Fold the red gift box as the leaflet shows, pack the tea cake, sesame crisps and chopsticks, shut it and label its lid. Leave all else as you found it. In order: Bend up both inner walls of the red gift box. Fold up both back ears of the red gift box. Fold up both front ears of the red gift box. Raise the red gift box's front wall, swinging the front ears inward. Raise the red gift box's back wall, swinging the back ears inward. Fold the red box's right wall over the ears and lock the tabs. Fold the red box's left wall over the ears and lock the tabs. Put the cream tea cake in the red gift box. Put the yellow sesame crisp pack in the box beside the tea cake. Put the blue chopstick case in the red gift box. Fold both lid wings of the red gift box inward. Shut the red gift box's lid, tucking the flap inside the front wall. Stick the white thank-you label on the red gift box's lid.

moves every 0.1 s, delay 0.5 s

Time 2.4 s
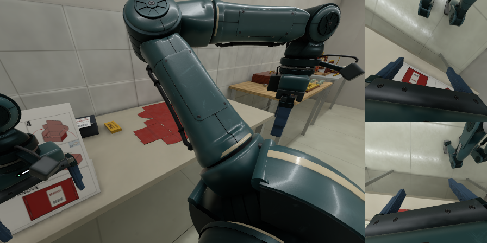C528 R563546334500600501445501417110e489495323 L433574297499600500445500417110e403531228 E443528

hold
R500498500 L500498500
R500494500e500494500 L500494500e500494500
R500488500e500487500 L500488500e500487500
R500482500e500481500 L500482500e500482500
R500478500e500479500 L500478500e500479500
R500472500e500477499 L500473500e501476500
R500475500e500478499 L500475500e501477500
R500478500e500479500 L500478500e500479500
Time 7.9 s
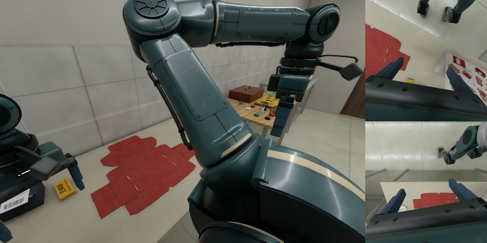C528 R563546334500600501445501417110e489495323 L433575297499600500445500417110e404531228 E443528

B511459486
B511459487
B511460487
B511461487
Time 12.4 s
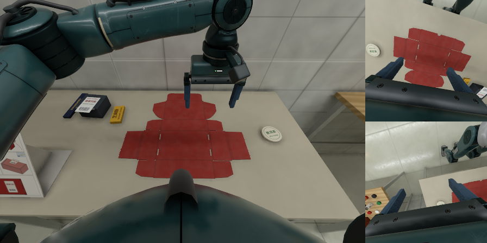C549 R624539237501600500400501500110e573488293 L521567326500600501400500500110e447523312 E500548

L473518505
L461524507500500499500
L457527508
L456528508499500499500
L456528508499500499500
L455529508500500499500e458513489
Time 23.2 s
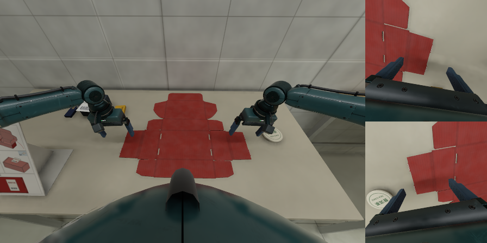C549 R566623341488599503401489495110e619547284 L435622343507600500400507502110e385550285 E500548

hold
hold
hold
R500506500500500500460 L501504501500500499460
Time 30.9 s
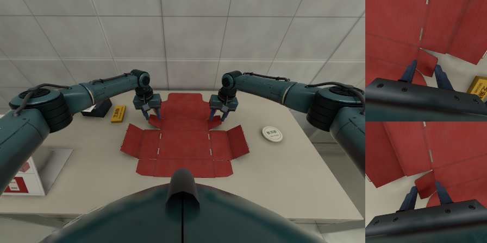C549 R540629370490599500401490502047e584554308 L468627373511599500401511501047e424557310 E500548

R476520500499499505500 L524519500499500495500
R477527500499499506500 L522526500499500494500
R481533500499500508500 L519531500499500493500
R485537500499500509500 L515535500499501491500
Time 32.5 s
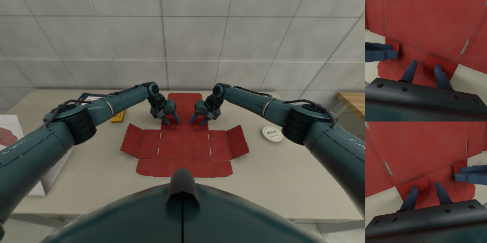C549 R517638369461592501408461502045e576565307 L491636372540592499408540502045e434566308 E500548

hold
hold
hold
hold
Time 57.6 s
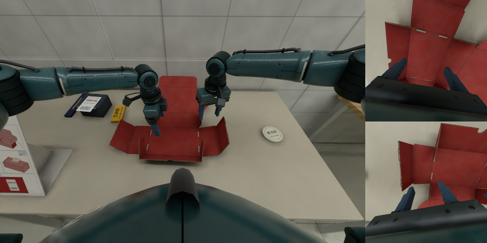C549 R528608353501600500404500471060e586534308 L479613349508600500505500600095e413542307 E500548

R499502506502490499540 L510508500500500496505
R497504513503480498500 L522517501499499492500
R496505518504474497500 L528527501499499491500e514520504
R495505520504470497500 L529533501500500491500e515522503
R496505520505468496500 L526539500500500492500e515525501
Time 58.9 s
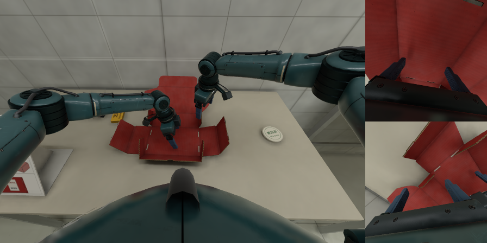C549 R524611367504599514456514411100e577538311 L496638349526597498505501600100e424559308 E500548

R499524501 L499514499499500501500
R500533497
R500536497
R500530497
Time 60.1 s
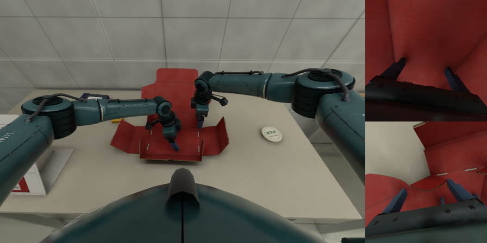C548 R521628368500599517496517402101e574548313 L497641350526596500504499600099e426561310 E500548

R493499477500512503500
R494503476500509502500
R496506478499506501500
R498508487
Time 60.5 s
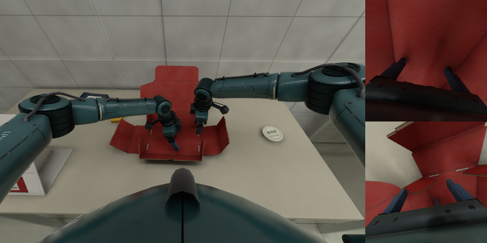C549 R519626359501598521485521403101e578543312 L497640350526597500504499600099e425561309 E500548

R500509496
hold
hold
hold
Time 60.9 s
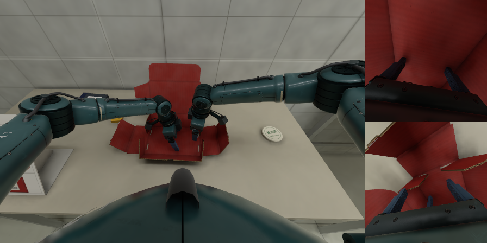C549 R517626349501598522472522406101e581543311 L497641350526597500504499600099e425561309 E500548

R500507500 L499502499
R500508499e499501500 L498492498
R501510499e499502500 L490483492499500503500
R501511499e499503500 L482478486500500506500
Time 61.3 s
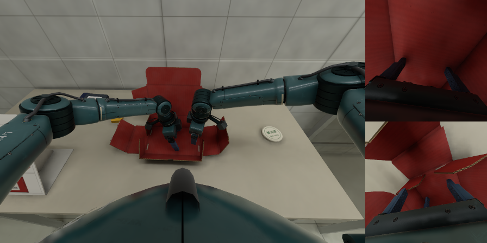C548 R517627348501597523471522407100e581543311 L497641350526597500504499600099e425561309 E500548

R501511500 L473478480501500509500
L468476478502499510500
L464477478504499510500
L461478480506500510500e472474490
L457482484506500509500e471475487
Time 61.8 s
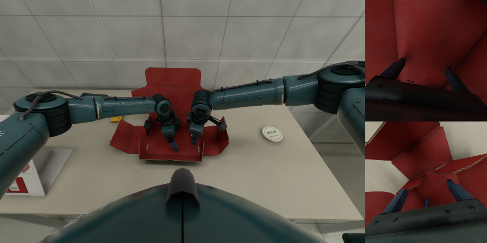C549 R517627347502597524471523407100e580543311 L494636347523597499504500600100e421556309 E500548

L456486489504500507500
L460494494502500504500
L467498501
L482501511
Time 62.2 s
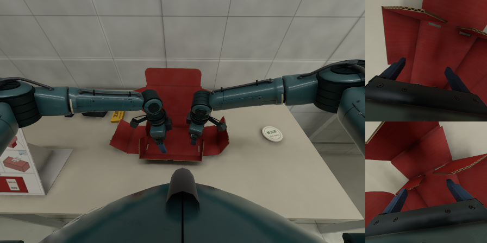C549 R517627347502597524471524407100e580542311 L480626338509599505503495600100e408546305 E500548

L494501520
L502500524
L503499524
L502500525
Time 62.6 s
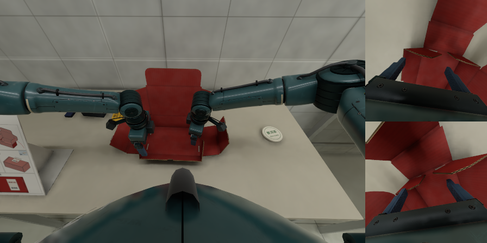C549 R517627347502597524471524407100e580542311 L463621333501599511504489599100e396541298 E500548

L502503525
L502506525
L502508522500500501500
L501511515495500501500
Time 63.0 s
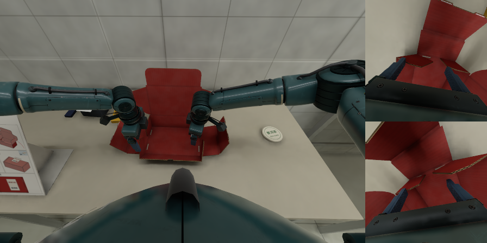C549 R516627347502597524471524407100e580542311 L460621341501599510504490599100e399541300 E500548

L500513509490500501500e517506509
L500511504493499500500
hold
L499508500499500500500
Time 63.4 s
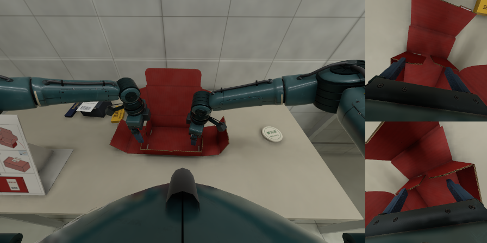C549 R516627347502597524471524407100e580542311 L461621350501600510504490599100e404543303 E500548

hold
hold
R501506501 L500509501
R501501501496500501480 L500510501
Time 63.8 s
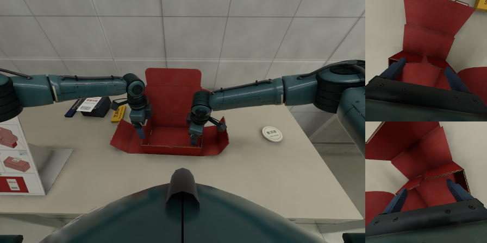C549 R516627348502597524471524407100e580543311 L461623353500600501504499600100e408544306 E500548

R501489501 L499511500
R502477500496501501460 L499512500
R511472505494506502460 L499513498
R523476507490513503460
R531482506490522503460 L501513497
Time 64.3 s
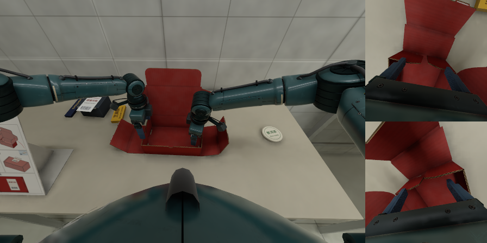C549 R517627347502597524471523407101e580542311 L461623353500600501504499600099e408544306 E500548

R533485502493529503460e523491490 L503513496
R533488499495532503460e525490488 L504513496
R532491498496532504460 L505513496497500500504
R531494498496532505467 L505513496
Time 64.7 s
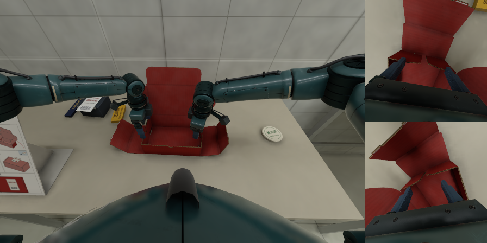C549 R520618348501599517465516408065e585538309 L461623354501600502504498600100e408544305 E500548

R531497498496532506500 L505514496
R531501499495531508500 L503514496
R531504500494530510500
R532507500494530512500e528507477
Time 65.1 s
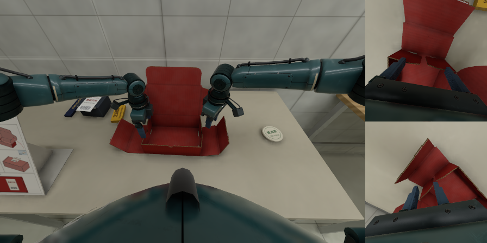C549 R534611348500600507430506429029e596535304 L462622354500600502504498600100e409544306 E500548

R531511500494528513500e526506477
R525524501496520514500e522515477
R518538501498511515500e515524483
R509548501499504513500
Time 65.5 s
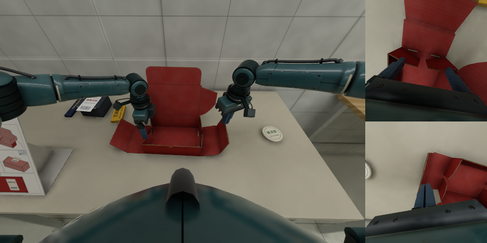C549 R546610347492600503406494467000e607537297 L464622354500600502504498600104e409544306 E500548

R498549502500501509500
R482540503501500507500
R473528503501500505500
R479515502
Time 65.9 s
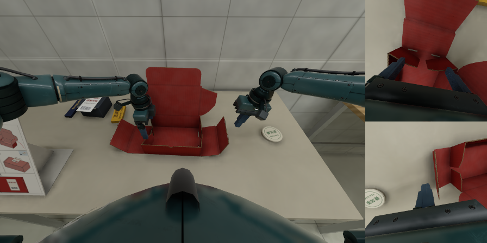C549 R558618346473596501404473502000e617544288 L464623354501600502504498600104e410544306 E500548

hold
hold
hold
hold
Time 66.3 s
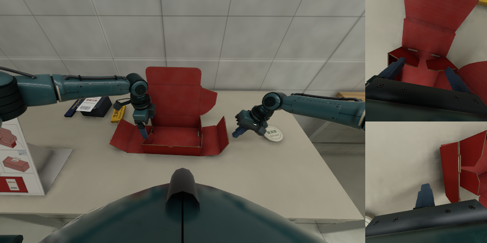C549 R555635346460592502408460504000e613553289 L464622354501600502504498600104e409544306 E500548

hold
R500501502
R500501503
hold
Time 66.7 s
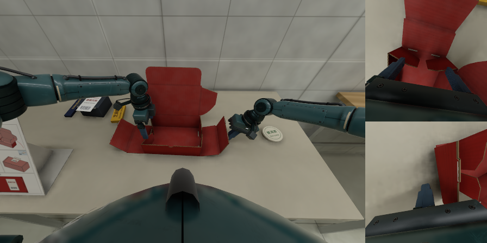C549 R551637346459591503409459504000e612554290 L464622354501600502504498600104e409544306 E500548

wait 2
R485505501499500501500 L499513495
R472506502499500502500 L499513494
R473496502500500503500e491499508
R484483502501501503510
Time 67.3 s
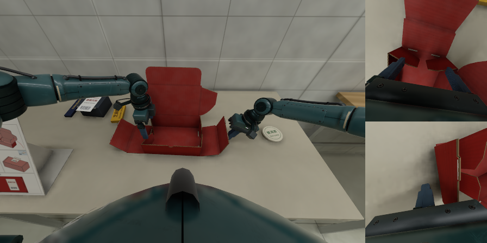C549 R551637347459591503409459504000e612554290 L464622354501600502504498600104e409544306 E500548

R489478501501500505509
R485480501500500506519
R484483502500500508500
R484486502500500508500
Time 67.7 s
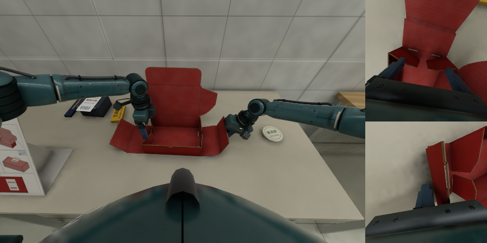C549 R543638347457590502410457504000e609555293 L464623353501600502504498600103e409544306 E500548

R490492502500500506500
hold
hold
hold
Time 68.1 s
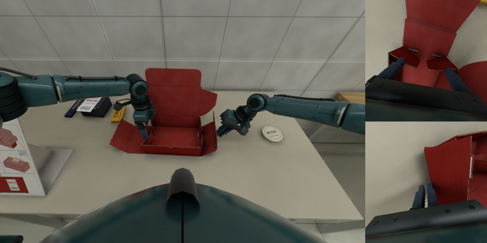C549 R538630347450587503414450504017e610553292 L464623353501600501504499600103e409544306 E500548

hold
hold
R491496501500500503514
R482492502500500504528
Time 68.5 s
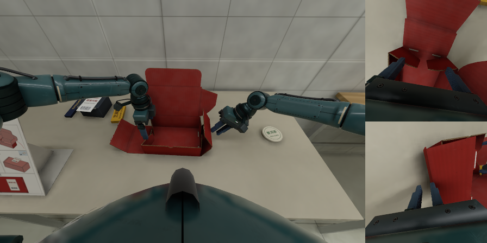C549 R535627347445584503416445504022e610554292 L464623353501600501504499600103e409544306 E500548

R475491502500500499500
R474494502499500493517e482485519
R476498502499500489500e478484521
R481503502499500489500e477489519
R484505501499500489500
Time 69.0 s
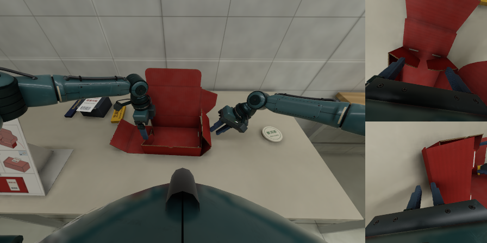C549 R532626348443582503418443504034e610555292 L464623353501600501504499600103e409544306 E500548

R485505501499500490500
R490504501500500493500
R496503501
hold
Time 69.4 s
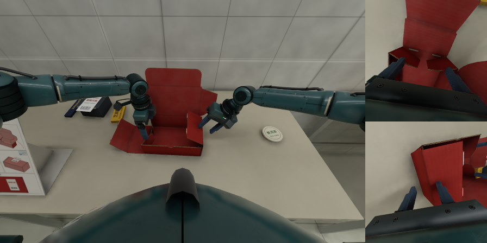C549 R523624348454589503411454504050e601549300 L464623353501600501504499600103e410544306 E500548

hold
R493504501500500493495 L498514496499500501496
R488507501500500487493 L498515496
R488510502502501483500
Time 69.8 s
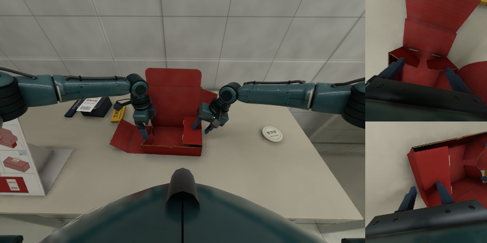C549 R519625348463593503407463504051e595547304 L465623353501600501504499600103e410544306 E500548

R495513504505502483494
R498517507508501484500
R498521510511501486490
R500523512514502490500e479501506 L499515496498501500500
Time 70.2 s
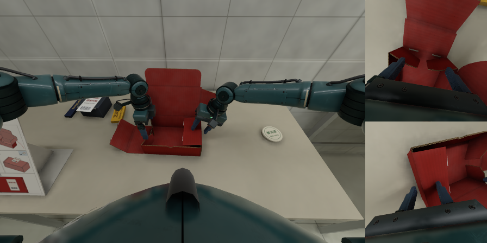C549 R516626348471596503404471504044e590546307 L464623353500600501503499600099e409544306 E500548

R499524513517501495493e487504503
R500521513518500498500e491505502
R500520512517500500490
R503518509511500501490
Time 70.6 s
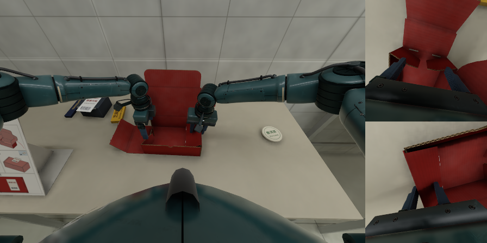C549 R517630351497599514400496505032e579543312 L464623353500600501503499600099e410544307 E500548

R504514506504500501477
R504511505501500500500
R501508504
hold
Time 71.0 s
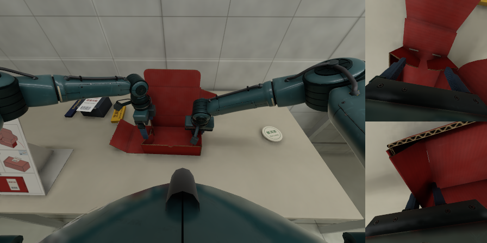C548 R519636355503593537400501505023e575543313 L464623353500600501504499600099e410544307 E500548

hold
hold
hold
R498512504500501501508
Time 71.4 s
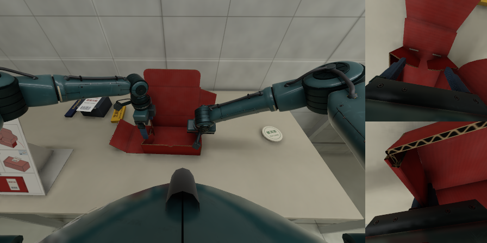C548 R520638356502591541400501504009e576544312 L464623353500600501504499600099e409544307 E500548

R498517504
R499519503500501501508
R498520502
R499520502
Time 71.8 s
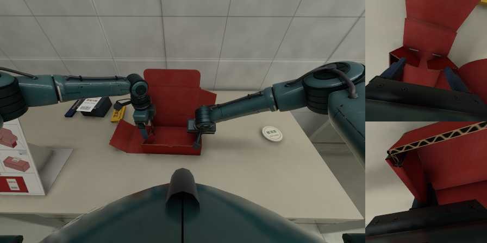C548 R520638356502591541400501504009e576544312 L464623353500600501504499600099e410544307 E500548

R499520503 L499512497
R499520503 L499500497
L499488497
L499486501
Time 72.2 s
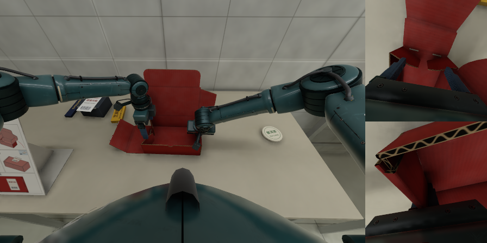C548 R520641356503591541400501505011e575546313 L464623353500600501504499600099e410544307 E500548

hold
hold
hold
hold
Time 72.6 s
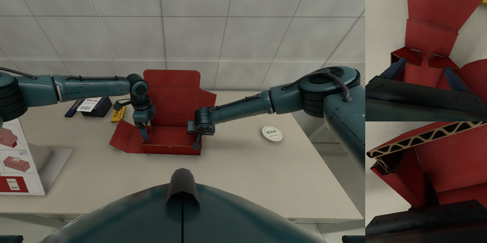C548 R520641356503592540400500505011e575546312 L464620352500600500504500600099e409543307 E500548

hold
L500503504
L500504505
hold
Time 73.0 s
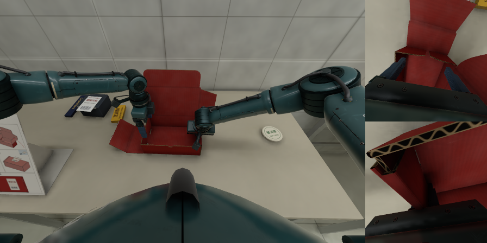C548 R520641356502592540400500505011e575546312 L464618352500600500504500600099e408542306 E500548

L500503503
hold
hold
hold
hold
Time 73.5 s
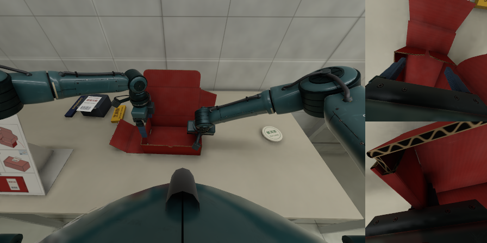C548 R520641356502592540400500505011e575546312 L464619353500600500504500600099e409543307 E500548

hold
hold
hold
hold
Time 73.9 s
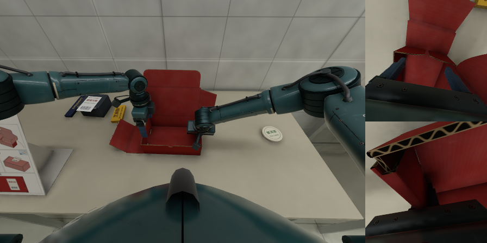C548 R520641356502592540400500505011e575546312 L464619353500600500504500600099e409543307 E500548

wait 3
L485497504499490500460e492494496
L471493506499479499460e480492489
L464494507497472497460e477496487
L467500506495470495460e481501489
L470501508494468494460
L472502507494469494460
L473503507493469494460
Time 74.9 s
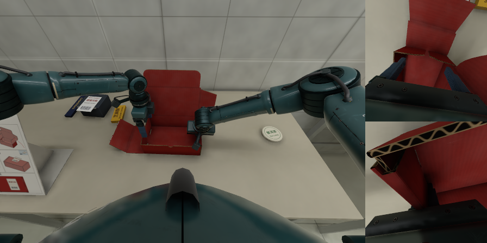C548 R520642356502592540400500505011e575547312 L460618353500600500495500600094e405542305 E500548

L473504508493468493460
L474504508493469493460
L474504508494469494465e489502490
L474503508494469494500
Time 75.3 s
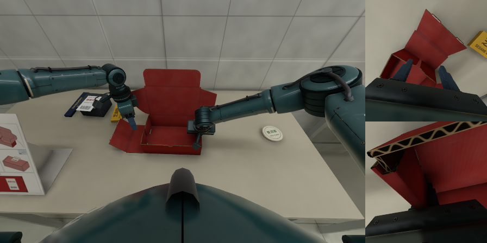C548 R520640356502592540400500505011e576546312 L447615355509599495453508588058e397541300 E500548

L473504509494469493500
L472512509493469492500
L474520509494472492500
L485536506496482492500
